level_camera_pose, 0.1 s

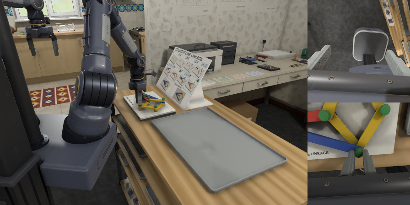R -87 464 998, 0 100 0, 41 0 -91, 15. L -534 209 1033, 0 100 0, 99 0 -14, 110. Base. Camera 536, -1 42 91, 100 2 0
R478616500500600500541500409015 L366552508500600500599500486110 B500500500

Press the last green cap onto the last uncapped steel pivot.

R478616500500600500541500409000
